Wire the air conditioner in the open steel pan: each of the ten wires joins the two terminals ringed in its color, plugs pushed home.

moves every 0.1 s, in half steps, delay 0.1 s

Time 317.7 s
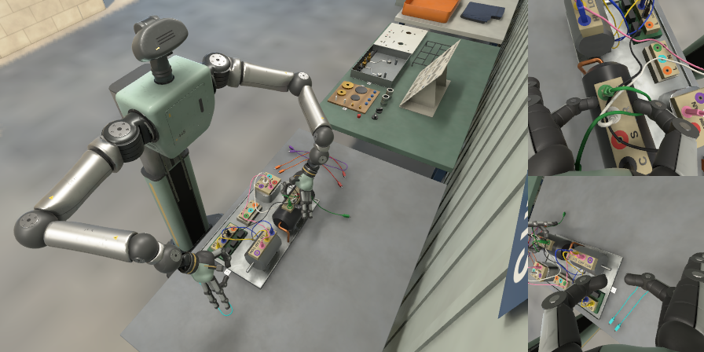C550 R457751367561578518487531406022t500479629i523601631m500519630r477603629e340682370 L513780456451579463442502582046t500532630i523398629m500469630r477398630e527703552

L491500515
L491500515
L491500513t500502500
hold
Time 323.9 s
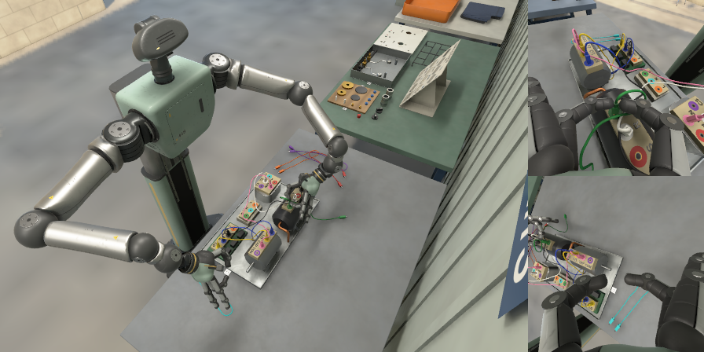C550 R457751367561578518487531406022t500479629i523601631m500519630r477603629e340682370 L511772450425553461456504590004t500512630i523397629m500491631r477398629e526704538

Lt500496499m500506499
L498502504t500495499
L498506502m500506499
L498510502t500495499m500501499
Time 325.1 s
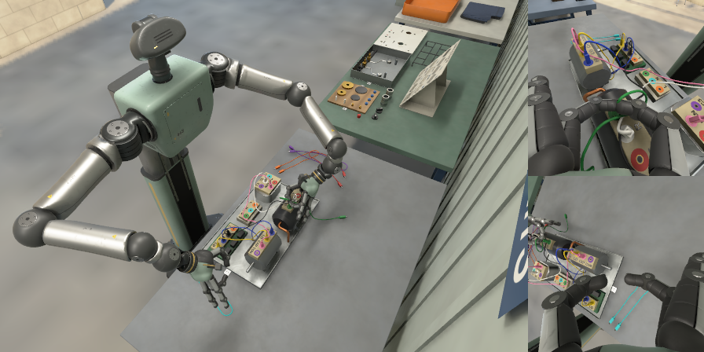C550 R456750368561577517487531406022t500479629i523601631m500519630r477603629e341682369 L511774450425553461457505590000t500507626i523406636m500496628r477405636e525705535

L502538506r500507504
Li500504502r500507504
L502528506i500504502r500507504e500502502
L502510506i500504502r500507504e503498510
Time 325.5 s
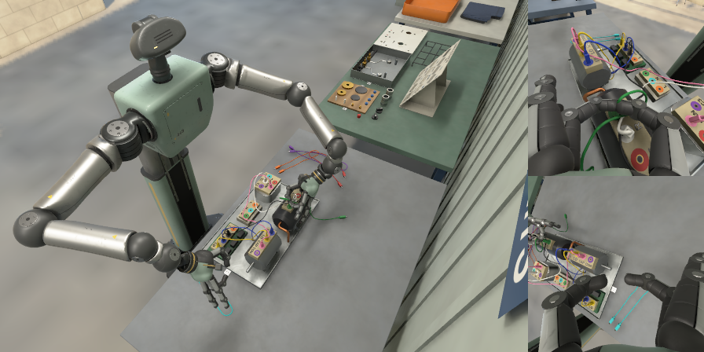C550 R456751368561577517487531406022t500479629i523601631m500519630r477603629e341683369 L511774450425553461457504590000t500507626i523412641m500496628r477414641e526705535

L502504506t500484489i500499500m500526479r500502501
L500504504t500495496i500491495m500511492r500490494
L498504506t500508502i500485489m500492501r500485491
Lt500511503i500487490m500486502r500484490
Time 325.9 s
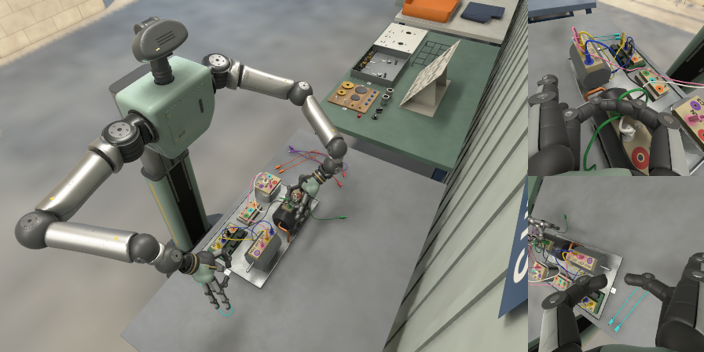C550 R457751367561578518487531406022t500479629i523601631m500519630r477603629e341683369 L511773450425554462457504590000t500508627i523412640m500496628r477417643e526704537

Lt500512503m500485502r500488491
Lt500512503i500493494r500493494
Lm500496501
Lt500501500m500501500r500496496
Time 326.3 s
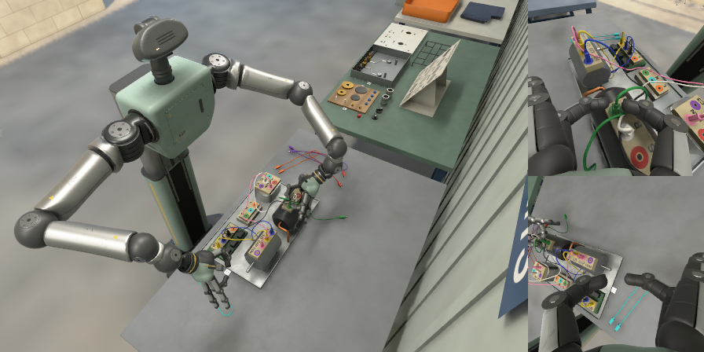C550 R457751368561578518487531406022t500479629i523601631m500519630r477603629e340683370 L511774450425554461456504590019t500518629i523400631m500482630r477401633e526704537

L500486504t500500499i500498498m500501500
L502468506t500499500
L515454511i500497498m500499500
L529450518i500497497e510458501
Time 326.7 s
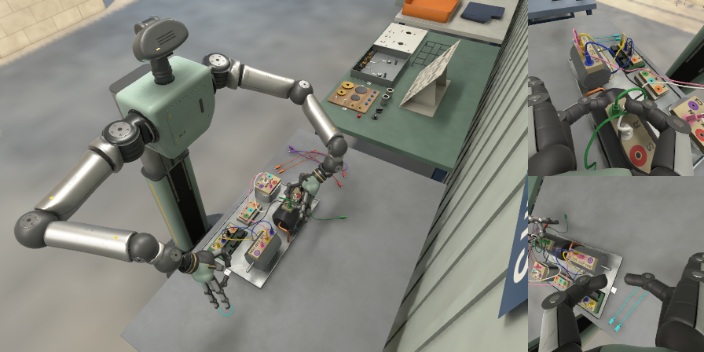C550 R457751368561578518487531406022t500479629i523601631m500519630r477603629e340683370 L512770451425553461456504590021t500521629i523400631m500482631r477401633e527702539

L545448523i500498498e508444496
L554446529e508436492
L560444531500500494500e508432494
L560444531501500486500e506432498
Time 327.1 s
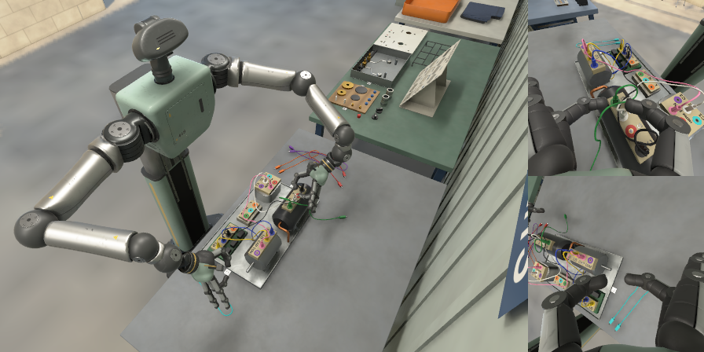C550 R457751368561578518487531406022t500479629i523601631m500519630r477603629e340682370 L520760455425553461456504590022t500521629i523397629m500481631r477401633e529692540

L563458522505502476500e501432486
L573480514506502466500e499438476
L584504503509504453500e496448464
L588524495511504445500
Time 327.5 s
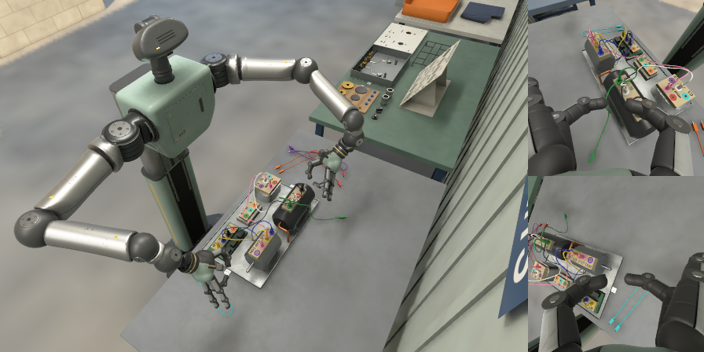C550 R457751368560578518487531406022t500479629i523601631m500519630r477603629e340682370 L535752460435566463458509590022t500521629i523397629m500481631r477401633e530678539

L588536489513506439500
L586536489514506437500
L576540492514506437500
L564542492515506443500
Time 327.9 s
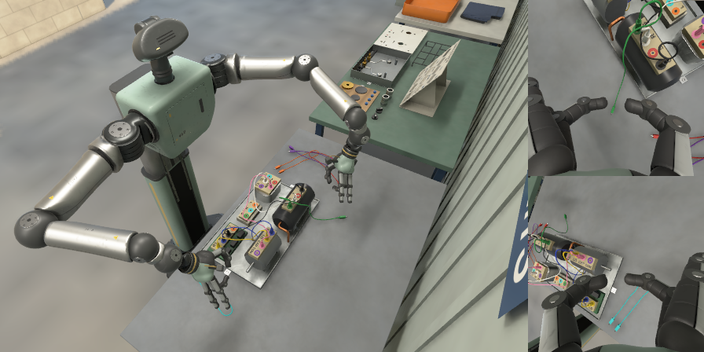C550 R457751367561578518487531406022t500479629i523601631m500519630r477603629e340683370 L555759458468591473467516593022t500521629i523397629m500481631r477401633e528672532

L548552495515506445500
L528566496515506447500
L512584499517508447500
L506594500517508445500
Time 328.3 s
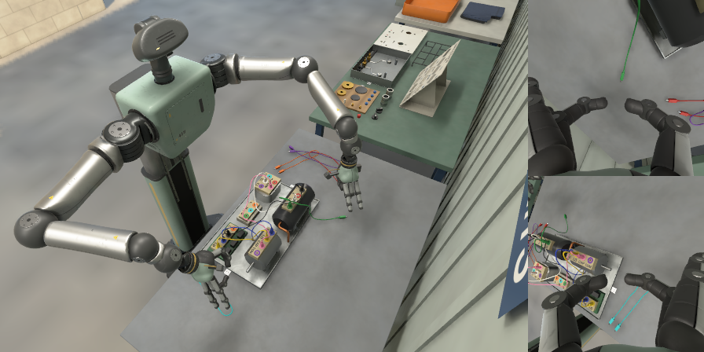C550 R457751368561578518487531406022t500479629i523601631m500519630r477603629e340683370 L568773456510599486479516596022t500521629i523397629m500481631r477401633e527674527

L504598500517506445500e489562455
L502594498515506453500
L500582500510504467500
L500566500507504478500
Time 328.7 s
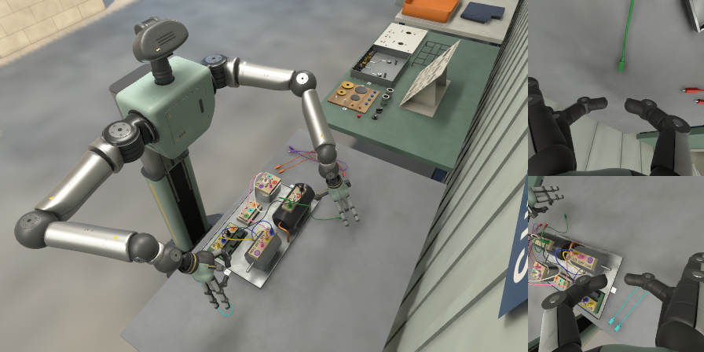C550 R457751367561578518487531406022t500479629i523601631m500519630r477603629e340683370 L570790456541591496487510599022t500521629i523397629m500481631r477401633e525684519

L500542502e489544485
L496518504e494526492
hold
L498498502
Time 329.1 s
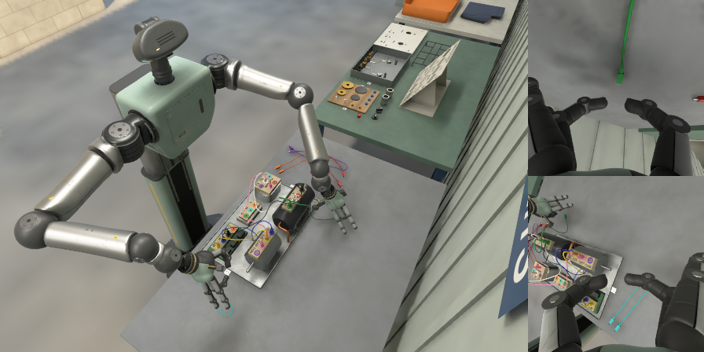C550 R457751368560578518487531406022t500479629i523601631m500519630r477603629e340682370 L571800456550587499489507599022t500521629i523397629m500481631r477401633e523692515

L498500502500500500500
hold
L498500502
L498506502500502500500
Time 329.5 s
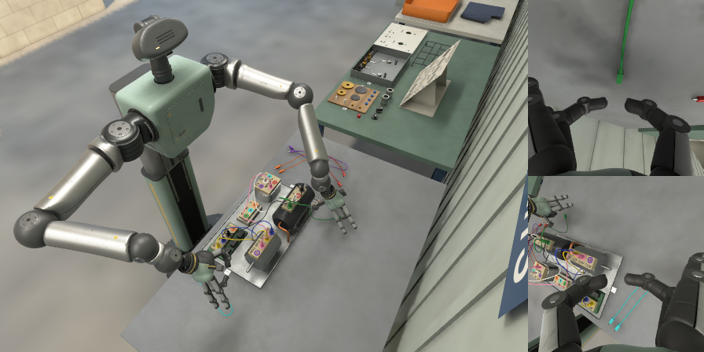C550 R457751367561578518487531406022t500479629i523601631m500519630r477603629e340682370 L571800456550587499489508599022t500521629i523397629m500481631r477401633e523692515

L496514502500504500500
L496520502500504500500
L496524502498504500500e498528504
L498530502e496538504
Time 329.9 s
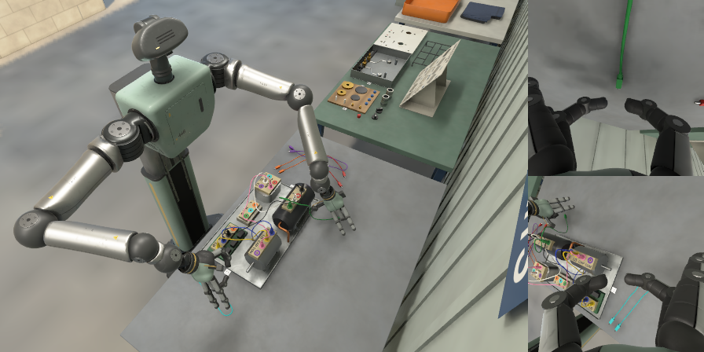C550 R457751368561578518487531406022t500479629i523601631m500519630r477603629e340682370 L570803456550587498491507599022t500521629i523397629m500481631r477401633e523694515

L498532504
L500518502
hold
hold
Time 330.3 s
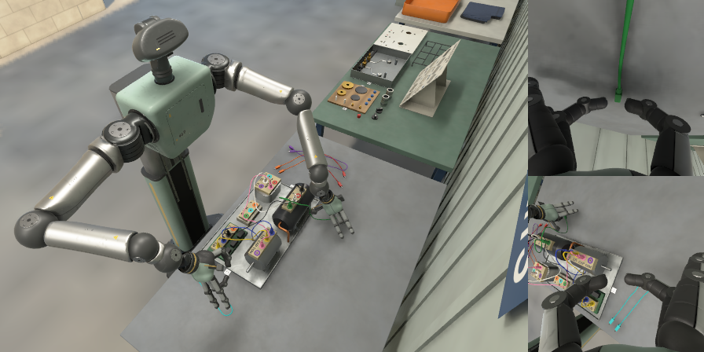C550 R457751368561578518487531406022t500479629i523601631m500519630r477603629e340683370 L570809456550587497492508599022t500521629i523397629m500481631r477401633e522699515

L498500502
L496510504
L494520504500498500500
L496518504
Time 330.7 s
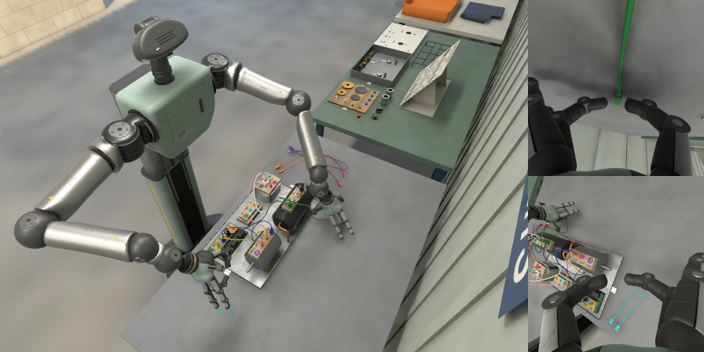C550 R457751368561578518487531406022t500479629i523601631m500519630r477603629e340683370 L570811456550587497492508599022t500521629i523397629m500481631r477401633e521701515

L498510502
hold
hold
hold
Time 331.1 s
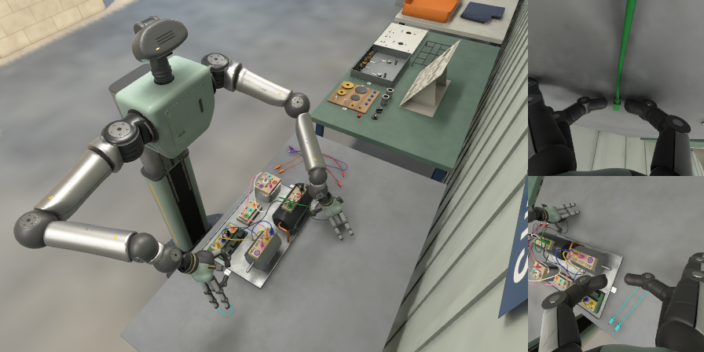C550 R457751368561578518487531406022t500479629i523601631m500519630r477603629e340683370 L570812456550587497491508599022t500520629i523397629m500481631r477401633e521702514

Lt500499500m500502500
Lt500495501m500505500
Lm500505500
Lm500505500
Lt500497500m500505500
Lt500497500m500505500
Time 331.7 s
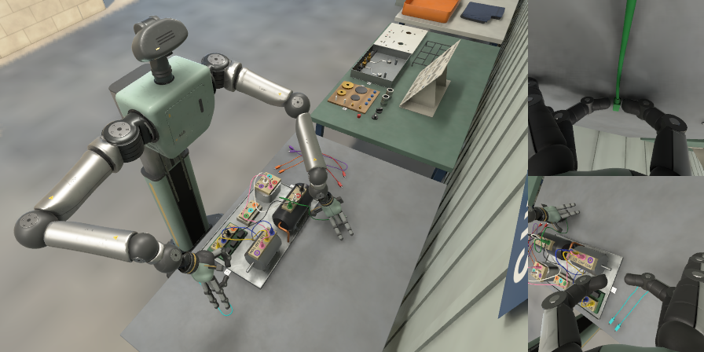C550 R457751368561578518487531406022t500479629i523601631m500519630r477603629e340683370 L570812456550587497491508599012t500516629i523397629m500486631r477401633e521702514

Lt500497500m500505500
Lt500497501m500505500
Lt500501500i500502501m500503498r500497497
Lt500499498i500506505m500505496r500500499
Lt500499498i500506505r500503502
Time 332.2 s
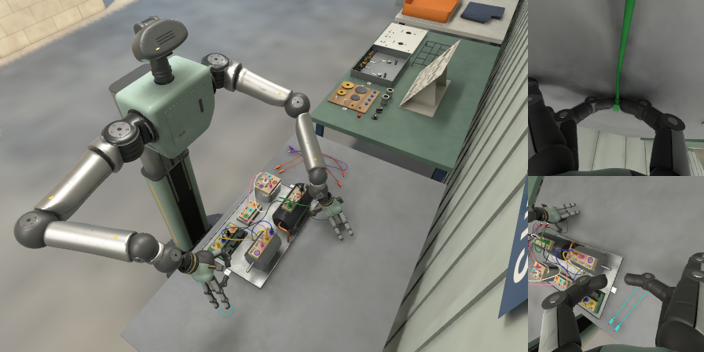C550 R457751368561578518487531406022t500479629i523601631m500519630r477603629e340683370 L570812456550587497491508599007t500515629i523398629m500490631r477402633e521702514

L498502504t500496498i500506505m500506497r500504503
Lt500496499i500506505m500505498r500502502
Li500506505
Lt500497500r500499499
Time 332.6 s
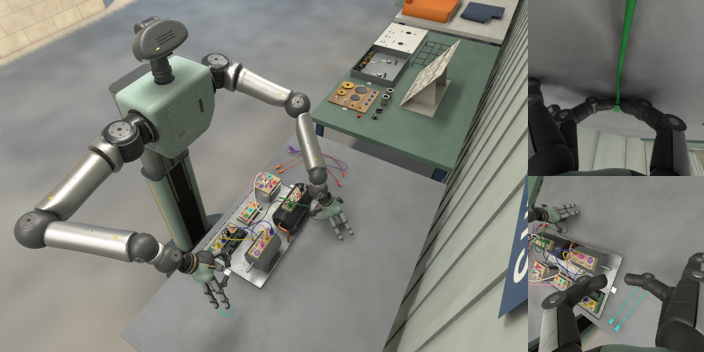C550 R457751368561578518487531406022t500479629i523601631m500519630r477603629e340683370 L570812455550587497491509599006t500514628i523399630m500491630r477408638e521702515

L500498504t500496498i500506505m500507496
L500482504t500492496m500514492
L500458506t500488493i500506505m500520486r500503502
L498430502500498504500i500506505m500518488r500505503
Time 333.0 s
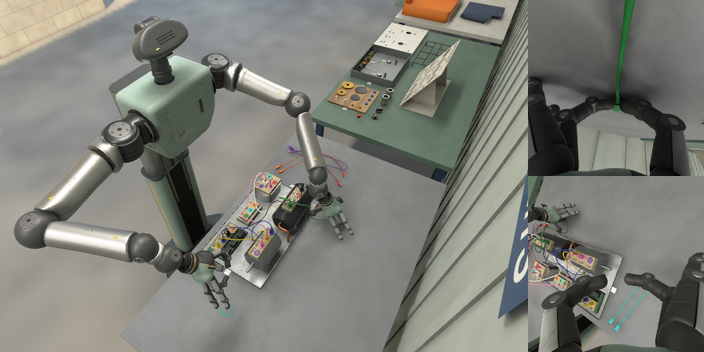C550 R457751367561578518487531406022t500479629i523601631m500519630r477603629e340683370 L570811456550587497492509599005t500514628i523402633m500491630r477408638e522701515

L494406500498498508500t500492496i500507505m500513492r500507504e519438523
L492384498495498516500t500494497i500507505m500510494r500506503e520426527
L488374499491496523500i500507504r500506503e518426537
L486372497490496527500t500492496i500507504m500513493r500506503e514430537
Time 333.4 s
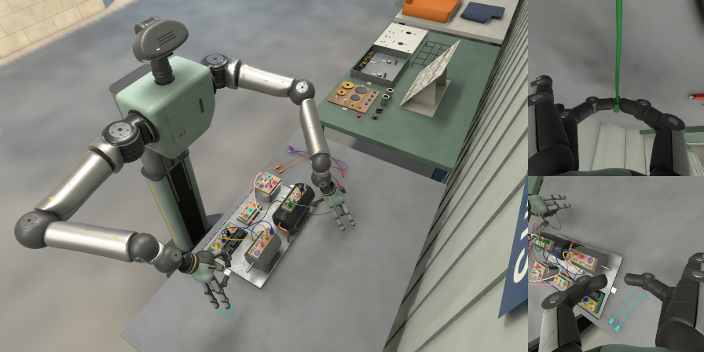C550 R457751367561578518487531406022t500479629i523601631m500519630r477603629e340682370 L568789455543590495490510599005t500514628i523410639m500491630r477415642e527684524

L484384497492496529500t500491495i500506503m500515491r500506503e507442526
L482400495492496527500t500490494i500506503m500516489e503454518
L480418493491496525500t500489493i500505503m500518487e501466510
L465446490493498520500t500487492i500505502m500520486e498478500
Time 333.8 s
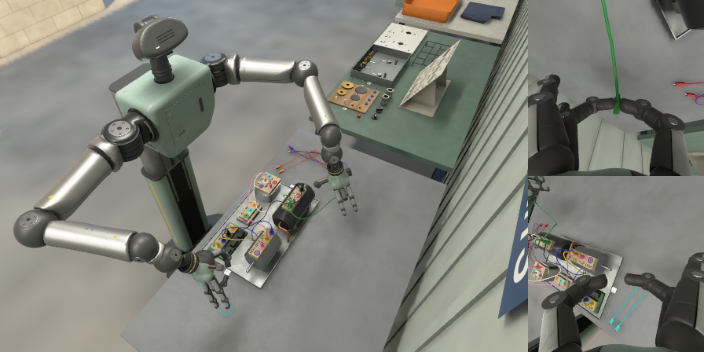C550 R457751368561578518487531406022t500479629i523601631m500519630r477603629e340682370 L565767454527596490485515598004t500513628i523417643m500492630r477421645e528675529

L451462483493498520500e498486492
L426480474494496526500t500491494m500515490r500502501
L406488465492496533500t500494497i500503501m500510494r500503501
L388494460490494537500t500495497i500502501r500502500
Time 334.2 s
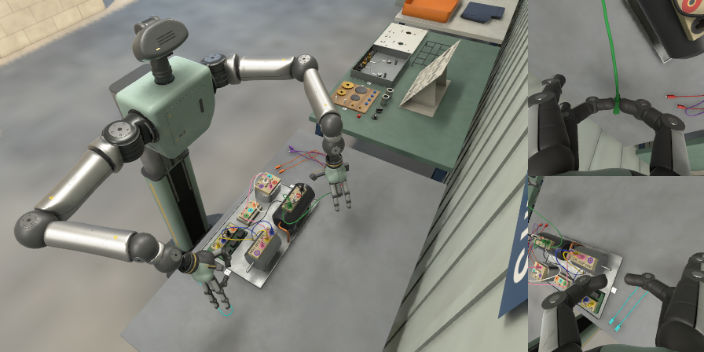C550 R457751368561578518487531406022t500479629i523601631m500519630r477603629e340683370 L551759448508598484480517596004t500513628i523422645m500491631r477422645e528673529

L377496459488494541500i500501501
L381496459488494543500t500493496m500511493r500499499
L388496460488496541500t500492495i500499500m500513492r500498500
L404496469490496535500t500490494m500515490e500528494
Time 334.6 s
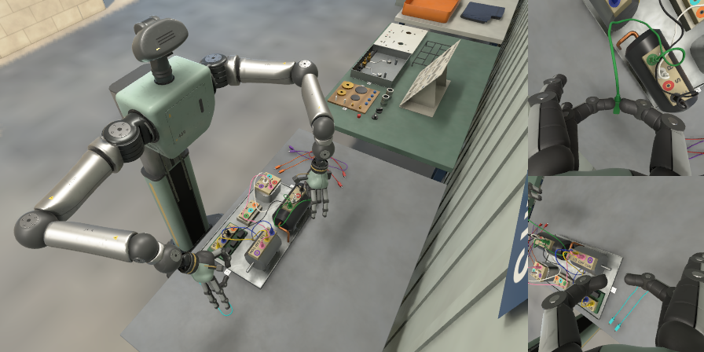C550 R457751367561578518487531406022t500479629i523601631m500519630r477603629e340683370 L528758440484596477472518594004t500514629i523423646m500492631r477424645e528678528

L417498485494496530500t500489493m500517488
L420498507494496528500t500488492m500519486
L413498525492498531500t500489493m500518488r500501500
L402498542492496535500t500491494i500501500m500515490
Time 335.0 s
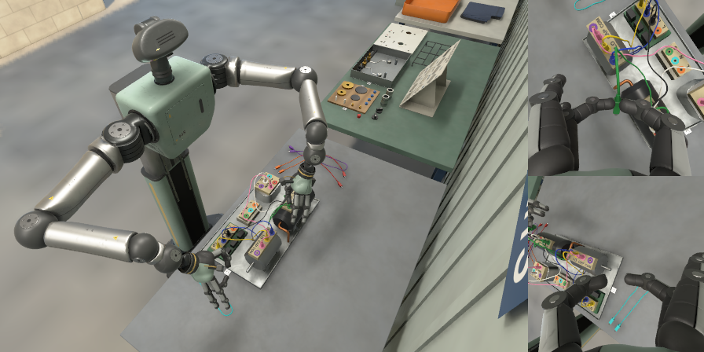C550 R457751367561578518487531406022t500479629i523601631m500519630r477603629e340683370 L506757436460587470465515592004t500513628i523422645m500491630r477422645e529687533

L389500550492496539500t500489493m500517488
L383504553492498539500t500488492m500519487e496560566
L387506551494498536500t500487492i500499500m500520486e491554559
L404512542496498530500t500486492m500521486e489550547
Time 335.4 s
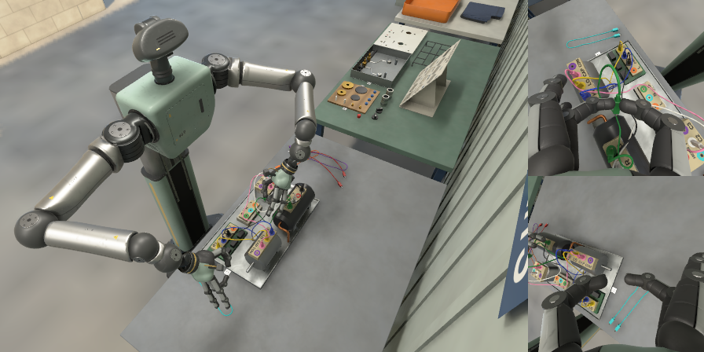C550 R457751368561578518487531406022t500479629i523601631m500519630r477603629e340683370 L485758444442574465460511591004t500513628i523423646m500491630r477423645e528697544

L422522535497498524500e488544537
L445536525497500520500t500488492i500501500m500519487e485546525
L461552520497500516500t500492495m500514492r500501500e485546515
L471578516497500516500t500494496m500511494e480552507
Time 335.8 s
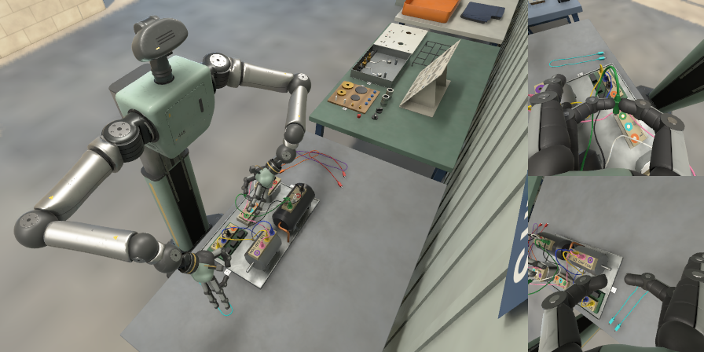C550 R457751368561578518487531406022t500479629i523601631m500519630r477603629e340683370 L468762451430561463457506590004t500513629i523422646m500491631r477423645e526706553

L479594513497498518500e478556499
L487594511497500514500r500499500e480550493
L494578506498500506500t500493496i500499500m500512493e483538487
L496562504t500494496m500511494e487526485
